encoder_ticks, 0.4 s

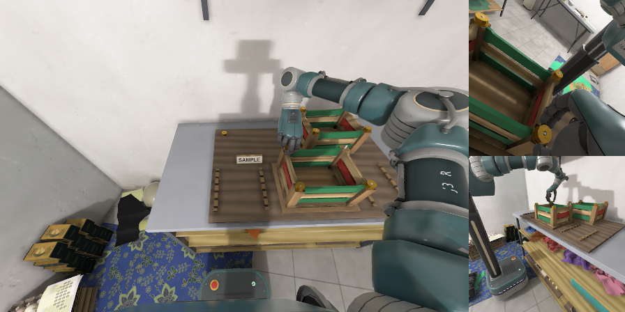R joints 99 36 -109 69 123 -111 -142, 512 -225 965, -1 0 -100, -100 8 1, 31, tips 15 24 124, 23 70 125, 6 69 125, -10 40 66, -21 39 60. Torso joints 673. Base. Camera 120 -19 1392, 64 -1 -77, -2 -100 -1
3170,2459,809,2838,3451,790,432,31,15,24,124,23,70,125,6,69,125,-10,40,66,-21,39,60,673,0,0,2048

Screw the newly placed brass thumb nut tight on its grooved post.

3169,2465,812,2840,3457,798,451,18,15,28,124,23,62,125,6,63,125,-10,40,65,-21,39,59,673,0,0,2048
